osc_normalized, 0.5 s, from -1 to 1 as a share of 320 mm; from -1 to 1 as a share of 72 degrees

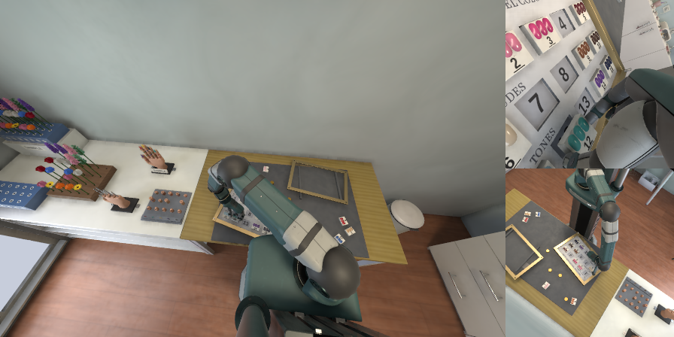R 301 307 46, -32 9 -94, -26 -97 0, 25, tips 15 19 124, 15 74 125, 7 44 63. Base. Camera 11 182 967, 56 6 -83, 11 -99 0

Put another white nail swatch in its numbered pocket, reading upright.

[-0.002, 0.002, -0.007, 0.002, 0.016, 0.011, 0.79, 0.005, 0.001, 0.000, 0.000, 0.000, 0.000, 0.000, 0.003, -0.003, 0.000, 0.000, 0.000]
